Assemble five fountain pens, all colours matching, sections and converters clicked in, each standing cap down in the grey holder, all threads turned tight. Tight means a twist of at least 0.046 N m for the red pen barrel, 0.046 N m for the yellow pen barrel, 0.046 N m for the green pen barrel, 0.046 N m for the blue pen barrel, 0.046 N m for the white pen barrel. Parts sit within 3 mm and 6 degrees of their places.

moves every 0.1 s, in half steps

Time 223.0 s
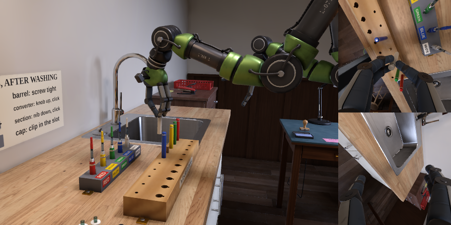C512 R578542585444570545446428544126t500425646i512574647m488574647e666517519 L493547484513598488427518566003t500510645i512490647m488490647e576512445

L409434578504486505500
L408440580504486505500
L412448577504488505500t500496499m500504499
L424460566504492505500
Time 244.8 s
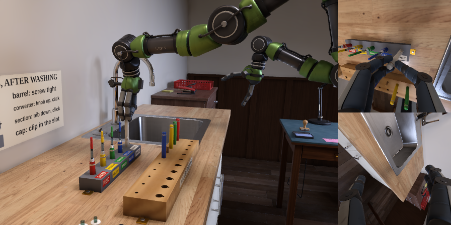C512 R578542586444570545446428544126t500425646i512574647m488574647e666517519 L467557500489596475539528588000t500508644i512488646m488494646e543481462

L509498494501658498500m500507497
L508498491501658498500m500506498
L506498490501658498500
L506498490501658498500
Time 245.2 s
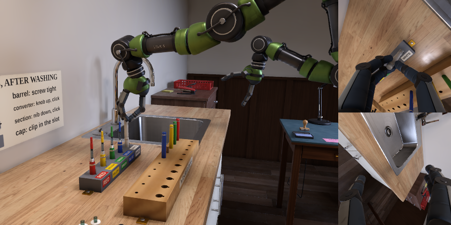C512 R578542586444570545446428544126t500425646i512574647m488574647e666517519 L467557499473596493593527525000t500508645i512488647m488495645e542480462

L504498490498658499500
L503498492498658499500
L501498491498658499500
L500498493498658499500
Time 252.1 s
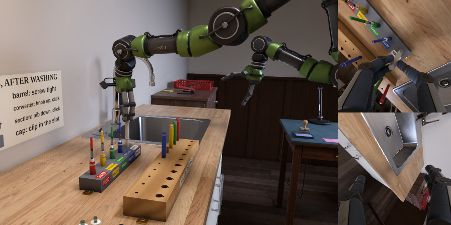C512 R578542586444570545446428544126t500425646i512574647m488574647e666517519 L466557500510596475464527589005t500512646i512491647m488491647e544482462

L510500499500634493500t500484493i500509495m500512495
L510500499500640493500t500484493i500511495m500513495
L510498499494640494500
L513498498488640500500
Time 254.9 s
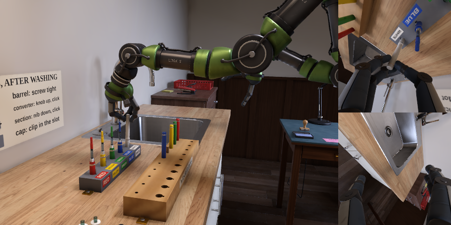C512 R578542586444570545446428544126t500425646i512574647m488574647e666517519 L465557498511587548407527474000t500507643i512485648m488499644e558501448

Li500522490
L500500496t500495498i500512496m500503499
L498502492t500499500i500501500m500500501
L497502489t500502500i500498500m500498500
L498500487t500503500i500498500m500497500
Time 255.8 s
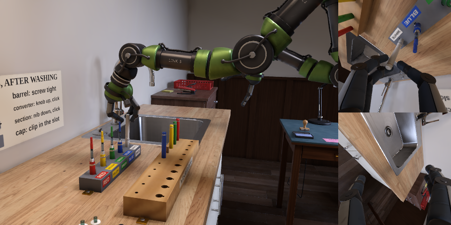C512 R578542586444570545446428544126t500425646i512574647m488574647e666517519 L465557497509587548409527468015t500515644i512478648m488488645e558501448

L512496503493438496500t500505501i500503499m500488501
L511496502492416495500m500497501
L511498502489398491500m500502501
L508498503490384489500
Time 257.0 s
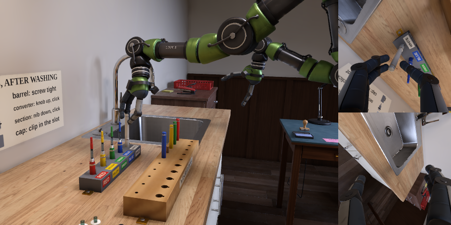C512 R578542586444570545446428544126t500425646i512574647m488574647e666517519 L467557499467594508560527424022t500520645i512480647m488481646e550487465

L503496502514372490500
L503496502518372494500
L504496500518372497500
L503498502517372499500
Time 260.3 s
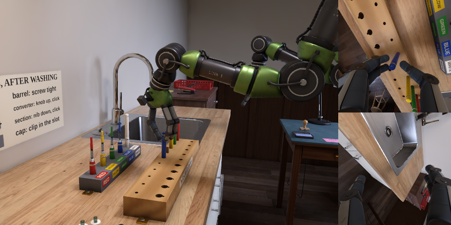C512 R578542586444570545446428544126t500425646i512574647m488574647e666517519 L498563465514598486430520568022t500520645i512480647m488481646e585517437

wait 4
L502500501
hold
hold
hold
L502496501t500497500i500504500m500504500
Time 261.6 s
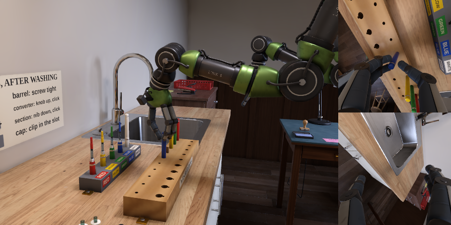C512 R578542586444570545446428544126t500425646i512574647m488574647e666517519 L498562466514598486430520568012t500515645i512486647m488486647e585516437

L501498498t500496500i500505500m500505500
L501492498t500496500i500505500m500505500
L503482499t500496500i500505500m500505500
L502466501t500501500i500501500m500505500
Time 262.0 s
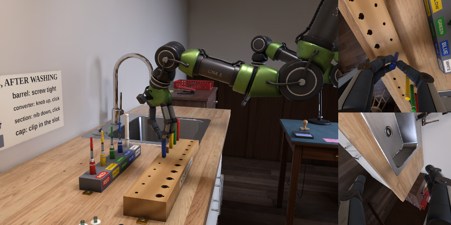C512 R578542586444570545446428544126t500425646i512574647m488574647e666517519 L498561466514598486430520568005t500512646i512490647m488490647e585516437

L499452502t500497499i500502499m500502499
L485442509500498500500t500494497i500505498m500504498
L467438519502494501500i500504498m500502498
L438434535502490501500t500494498
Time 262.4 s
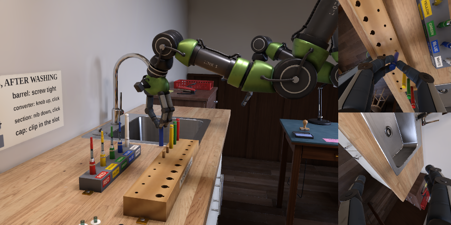C512 R578542586444570545446428544126t500425646i512574647m488574647e666517519 L495552468514598487428519567003t500511645i512491647m488491647e581515439

L417432547503486502500m500503499
L399432557504482505500t500496499
L391436562506480506500
L390442563506480506500
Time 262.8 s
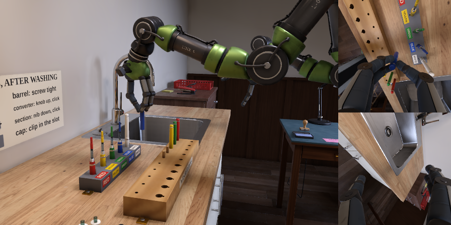C512 R578542586444570545446428544126t500425646i512574647m488574647e666517519 L478542477513599490422516560003t500511645i512491647m488491647e566507444

L394448561506482506500
L408460553504486505500t500495498i500505498m500504498
L424472542502490504500t500494498m500505498
L447486528502494504500
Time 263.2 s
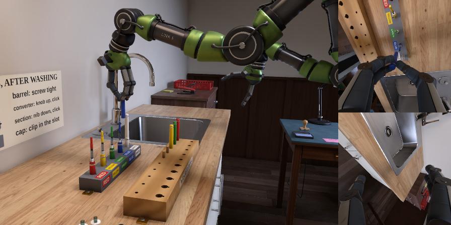C512 R578542586444570545446428544126t500425646i512574647m488574647e666517519 L463536486512599493417514554003t500511645i512491646m488491646e552495451

L467494519
L485500509501498503500
L495500504
hold
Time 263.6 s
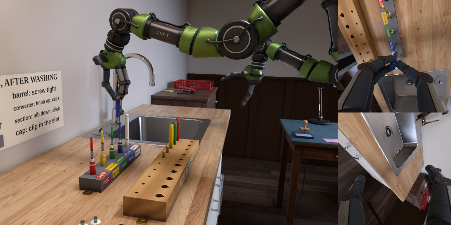C512 R578542586444570545446428544126t500425646i512574647m488574647e666517519 L460536487511599494416513553003t500511645i512491646m488491646e549492452

hold
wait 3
L506500494
L509500489
L512506484
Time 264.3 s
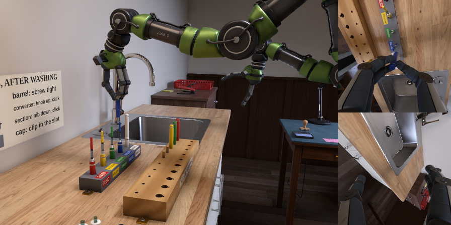C512 R578542586444570545446428544126t500425646i512574647m488574647e666517519 L460536487511599494416513553003t500511645i512491646m488491646e549492452

L513510482501500503500
L513514487
L508516491
L505518496
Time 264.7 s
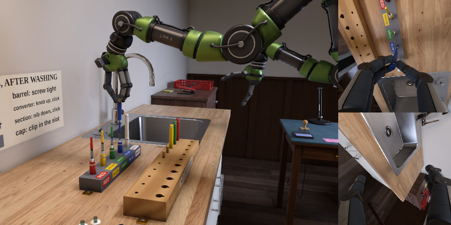C512 R578542586444570545446428544126t500425646i512574647m488574647e666517519 L461538485510599494416512553003t500511645i512491646m488491646e551495451

L504524498
L503530499
L503536499
L501542498
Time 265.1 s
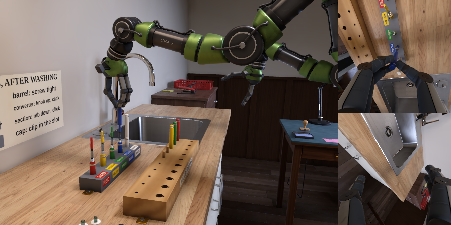C512 R578542586444570545446428544126t500425646i512574647m488574647e666517519 L461543485510599494416512553003t500511645i512491646m488491646e552495450

L504548498
L501546498
L503544499500502500500
L503534499500510500500
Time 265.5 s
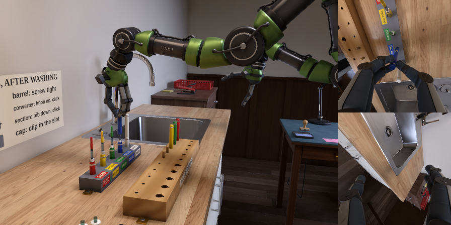C512 R578542586444570545446428544126t500425646i512574647m488574647e666517519 L462551485510599494416512553003t500511645i512491646m488491646e552496450

L503524499500522500500
L503516499500542500500
L504508500502560501500
L504506500502576501500
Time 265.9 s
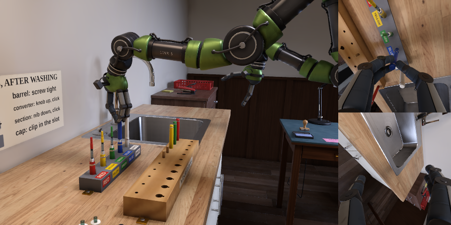C512 R578542586444570545446428544126t500425646i512574647m488574647e666517519 L462554485509599492428512568003t500511645i512491646m488491646e551495450

L506504501502584501500
L504504500500586500500
L504504500500584500500
L504504500500572500500
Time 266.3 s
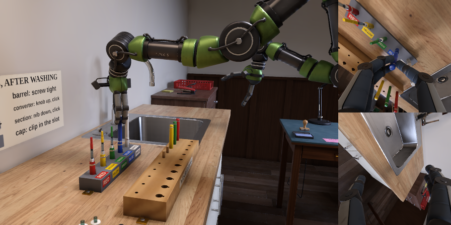C512 R578542586444570545446428544126t500425646i512574647m488574647e666517519 L462555485504599489467512594003t500511645i512491646m488491646e548492449

L504506500502560501500
L504504500503538499500
hold
hold
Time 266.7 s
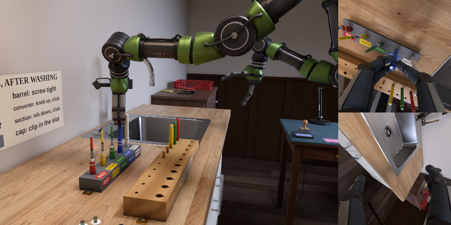C512 R578542586444570545446428544126t500425646i512574647m488574647e666517519 L462556485501599489493511599002t500511645i512491646m488492646e545490449

hold
hold
L503502499497528501500t500491496i500507498m500507497
L506502499496562502500t500489495i500509497m500509496
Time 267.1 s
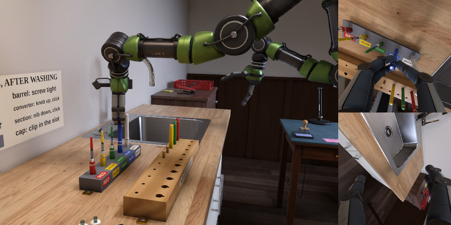C512 R578542586444570545446428544126t500425646i512574647m488574647e666517519 L462556485501599489496511599002t500510645i512491646m488492646e545489449

L506502499496602502500
L508502498493630503500i500509496
L509502496491646506500m500508497
L512502496486654510500
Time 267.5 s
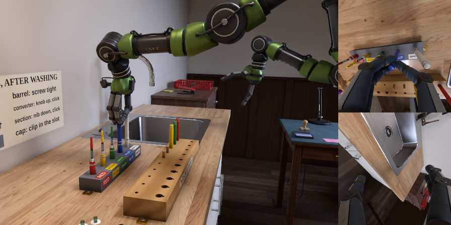C512 R578542586444570545446428544126t500425646i512574647m488574647e666517519 L462556485490599488556516581000t500509644i512492646m488492646e539480452

L513502494488656516500
L511502493489658517500
L509502489494658513500
L506502487497656508500
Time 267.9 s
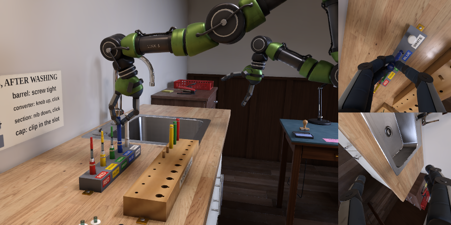C512 R578542586444570545446428544126t500425646i512574647m488574647e666517519 L463556484474597499596526508000t500509644i512491646m488492646e541482455

L503502488498656503500
L499500490497656501500
L498500492497658501500
L495500492497658501500
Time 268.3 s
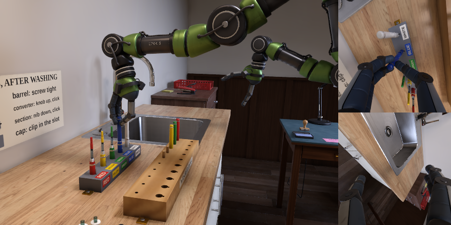C512 R578542586444570545446428544126t500425646i512574647m488574647e666517519 L463556484482596521568528432000t500509644i512491646m488492646e541483455

L494500494496658502500
L493500496498658503500
L494500499498658503500
L494500499498658503500
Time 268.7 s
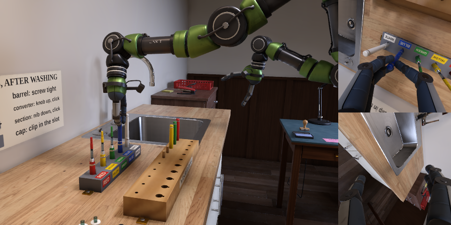C512 R578542586444570545446428544126t500425646i512574647m488574647e666517519 L462556483504596528490528405000t500509644i512491646m488492646e542483455

L494500501498658503500
L496500502499656502500
L497500505499656502500
L497500505501652503500
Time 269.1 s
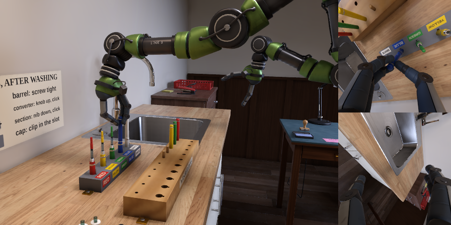C512 R578542586444570545446428544126t500425646i512574647m488574647e666517519 L462556484524596515420528447000t500509644i512491646m488492646e543485455

L497500505501636503500
L498500503501614503500
L500500500501574503500
hold
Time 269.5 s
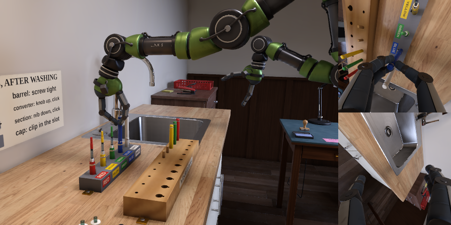C512 R578542586444570545446428544126t500425646i512574647m488574647e666517519 L461556484527596497404527510000t500509644i512491646m488492646e543485455

hold
hold
hold
hold
L504498500t500493497i500508497m500506497
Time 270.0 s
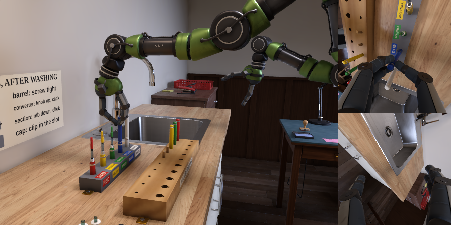C512 R578542586444570545446428544126t500425646i512574647m488574647e666517519 L461556484526596496405526515000t500509644i512491646m488492646e544486454

L504498500498498499500t500500499i500501499m500499499
L503498499500494500500t500509501i500493500m500492500
L501498498500486500500t500511502i500490500m500489501
L502496497500462500500t500511502i500490500m500489501
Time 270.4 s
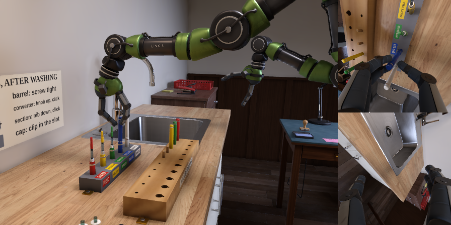C512 R578542586444570545446428544126t500425646i512574647m488574647e666517519 L461557484527596497404527511015t500517645i512484647m488485646e544486455

L503496495500434500500t500506501i500492500m500491501
L505496492500398500500t500502500m500494500
L506498490500370500500i500499500m500499500
L506498490500354500500i500502500m500502500
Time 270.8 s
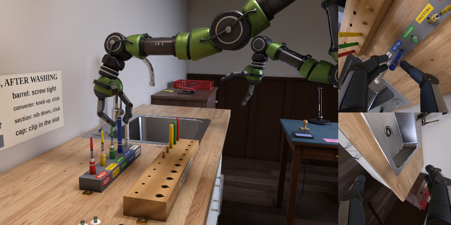C512 R578542586444570545446428544126t500425646i512574647m488574647e666517519 L462556484525596512414528458025t500520645i512479647m488479647e544486455

L505498492499346502500
L507496493499344502500
L508496495497342501500
L509496496498344499500
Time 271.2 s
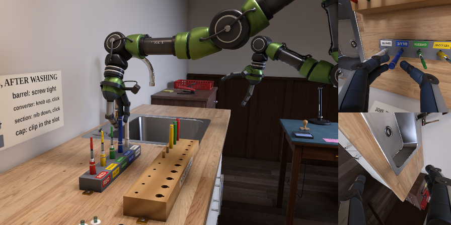C512 R578542586444570545446428544126t500425646i512574647m488574647e666517519 L462556483506596526477527406022t500520645i512481646m488481647e543485455

L511496497498344499500
L512498500500344500500
L512498500500344500500
L511498502500344500500
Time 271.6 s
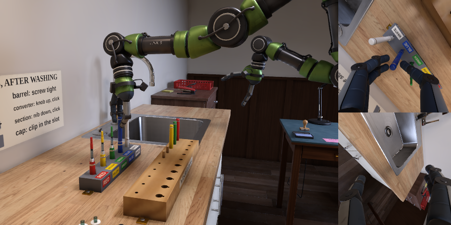C512 R578542586444570545446428544126t500425646i512574647m488574647e666517519 L463556484483596522557527423022t500520645i512481646m488481647e543484455

L508498503501344498500
L507498504499344497500
L506498506500342496500
L503498507501342491500
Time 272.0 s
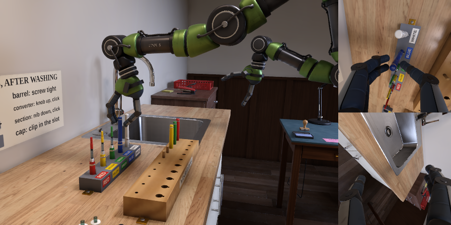C512 R578542586444570545446428544126t500425646i512574647m488574647e666517519 L463556484473596501596527495022t500520645i512481646m488481647e541483455

L501496506504342486500
L498496503510344480500
L499496502514344481500
L497496501513344487500
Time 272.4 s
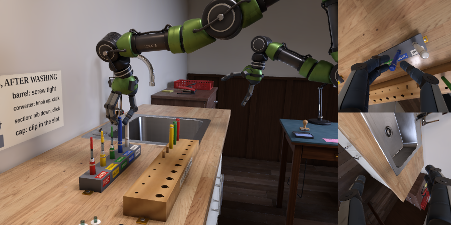C512 R578542586444570545446428544126t500425646i512574647m488574647e666517519 L463556485488599488566517573022t500520645i512481646m488481647e538479454

L498498499509344494500
L500498500500344500500
L499498502490344501500
L498498503483344497500
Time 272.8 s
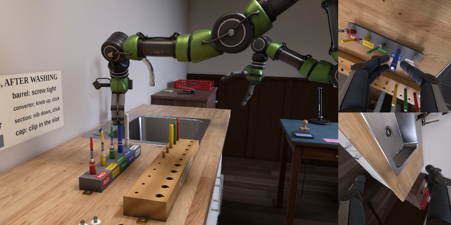C512 R578542585444570545446428544126t500425646i512574647m488574647e666517519 L462556485503598482486518597022t500520645i512481646m488481647e544488451

L493498503483346494500
L494500501485362493500
L496500500490386496500
L498498499496428500500
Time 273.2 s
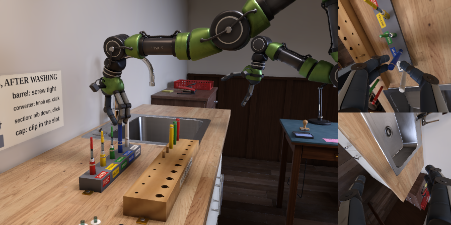C512 R578542586444570545446428544126t500425646i512574647m488574647e666517519 L461556485521596483425527560022t500520645i512481646m488481647e544486454

hold
L503498499500486500500
L503498499500496500500
L503498499
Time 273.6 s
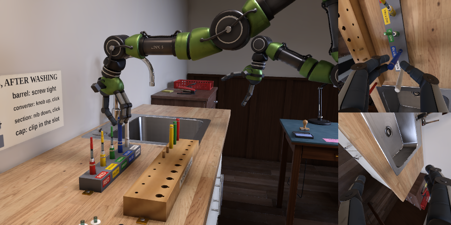C512 R578542585444570545446428544126t500425646i512574647m488574647e666517519 L461556485522596486419527552022t500520645i512481646m488481647e544486454

hold
Lt500495500i500505500m500505500
hold
L504498498500498500500t500495500m500506500
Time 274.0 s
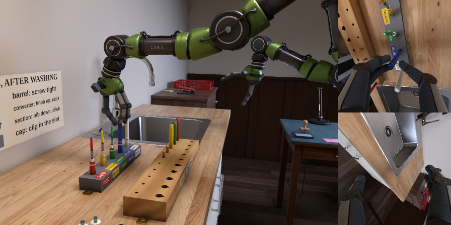C512 R578542586444570545446428544126t500425646i512574647m488574647e666517519 L461556485522596486419527552015t500516645i512485647m488485647e544486454

Lt500495500i500505500m500506500
L504498498500496500500t500495500i500505500m500506500
L503498499t500495500i500505500m500506500
L503498499500512500500t500495500i500505500m500506500
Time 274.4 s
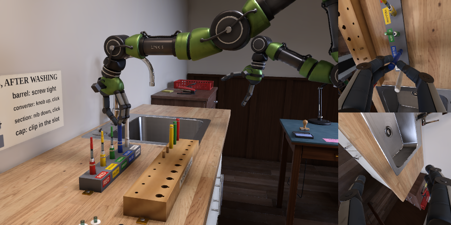C512 R578542586444570545446428544126t500425646i512574647m488574647e666517519 L461556485523596486418527551006t500512646i512489647m488490647e544486454

L503498502502540501500t500499499i500501499m500502499
L506498501504576505500t500495497i500504498m500504497
L509500501509608508500t500491495i500507496m500507496
L512500500515630509500t500488494i500509496m500508496
